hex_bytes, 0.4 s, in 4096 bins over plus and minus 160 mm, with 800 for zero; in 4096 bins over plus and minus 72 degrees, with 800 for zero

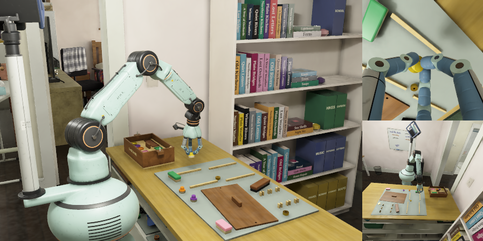R 43 661 1730, -6 99 13, 80 -3 60, 8, tips 0 -15 146, 5 3 141, -11 11 146. Base. Camera 1586, 0 28 96, 100 1 0

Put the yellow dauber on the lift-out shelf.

CBC73A82586C86769FFFF800800800800800800800800800800800800
